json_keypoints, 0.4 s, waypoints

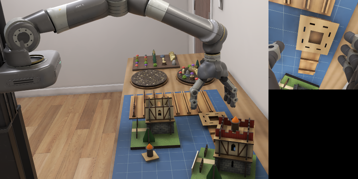R 760 -100 100, 1 0 -100, 100 2 1, 126, tips 0 -76 176, 30 73 178, 0 73 178, -30 73 178. Base. Camera 357 -1173 624, 8 92 -37, 99 -12 -8
{"arm": {"points": [759.0, -100.9, 220.1, 687.5, -102.0, 99.2, 833.5, -98.6, 101.0], "thumb": [0.0, -76.1, 175.9], "index": [30.3, 72.9, 178.2], "middle": [0.0, 73.3, 178.2], "ring": [-30.3, 73.1, 178.5]}, "base": [0.0, 0.0, 0.000]}

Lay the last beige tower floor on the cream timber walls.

{"arm": {"points": [768.9, -101.1, 181.7, 697.9, -91.3, 60.8, 842.7, -111.6, 62.6], "thumb": [0.0, -74.6, 175.9], "index": [30.3, 72.1, 178.2], "middle": [0.0, 72.8, 177.9], "ring": [-30.3, 71.8, 178.5]}}
